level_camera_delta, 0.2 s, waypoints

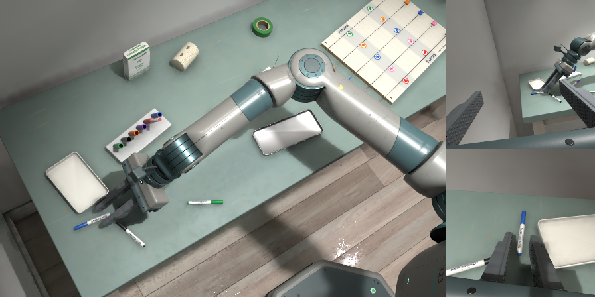R -110 1108 338, -63 71 -32, -45 1 89, 29. L 18 906 -52, -52 9 85, 85 4 52, 128. Camera 1133, 14 89 43, 99 -15 0

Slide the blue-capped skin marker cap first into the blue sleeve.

R499506501500500500500 L500500500500500500500
